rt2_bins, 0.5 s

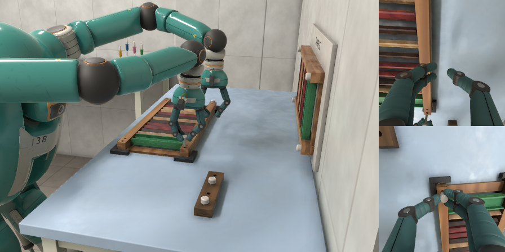R 501 129 70, -6 1 -100, -100 1 6, 4, tips 0 -10 144, 12 11 146, -12 11 146. L 542 327 79, 0 -1 -100, 100 -1 0, 19, tips 0 19 145, 12 -17 147, -12 -18 147. Base. Camera 724 -796 458, -21 91 -35, 97 23 1

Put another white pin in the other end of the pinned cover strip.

0 127 128 124 123 126 128 255 128 128 128 128 128 128 128 128 128 128 128 128 128 128 128 216 128 128 128 128 128 128 128 128 128 128 128 128
